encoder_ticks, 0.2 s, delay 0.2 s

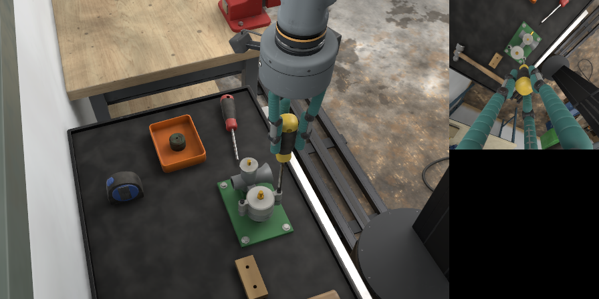R joints -54 65 49 57 -26 88 151, 616 32 1204, 0 0 -100, -15 -99 0, 31. Torso joints 990. Base. Camera 850 456 1775, -18 -60 -78, -95 32 -2
1434,2792,2603,2701,1753,3046,3770,31,990,0,0,2048

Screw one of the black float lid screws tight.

1462,2760,2586,2716,1749,3056,3633,0,990,0,0,2048
